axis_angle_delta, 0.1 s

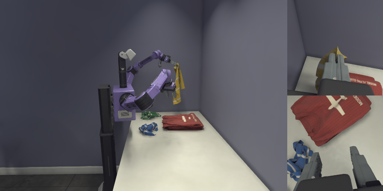R 415 -186 1137, 34 42 -84, 77 -64 -1, 51. L 590 267 1356, 86 -13 -49, -15 -99 0, 2. Base. Camera -1 -1587 1456, 14 97 -21, 99 -15 -3

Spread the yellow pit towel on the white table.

right position: 0.0 -0.8 0.3; rotation: 0.29 -0.33 0.90 5.0
left position: -1.1 -0.5 4.2; rotation: -0.16 -0.95 -0.26 3.7; gripper: 0.0
